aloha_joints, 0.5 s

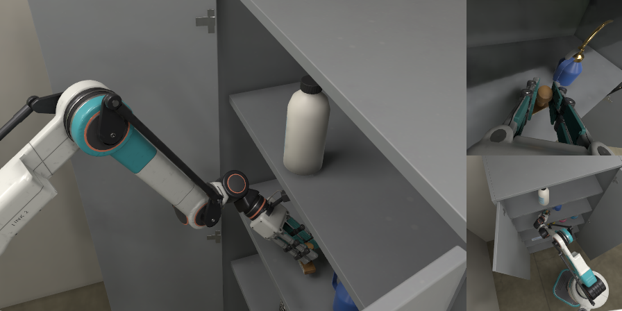R joints 26 62 149 -51 65 71, 654 -495 89, 8 -82 -57, -100 -9 0, 27. Torso joints 470. Camera -158 -683 1050, 70 34 -63, 44 -90 0
[0.447, 1.081, 2.603, -0.887, 1.133, 1.242, 0.22, 0.470]

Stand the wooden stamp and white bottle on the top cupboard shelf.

[0.469, 0.812, 2.651, -0.852, 1.067, 1.176, 0.12, 0.470]
